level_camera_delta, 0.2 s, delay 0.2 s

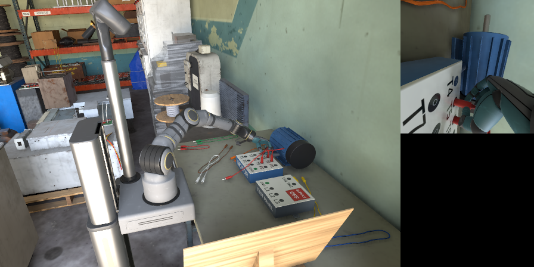R 309 692 1241, 34 67 -67, 91 -6 40, 2, tips 10 28 90, 15 48 93, 6 38 52. Base. Camera 764, -2 41 91, 100 6 0

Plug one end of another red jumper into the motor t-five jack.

R500500500500500500506t500494500i499507499m500499502 B500500500
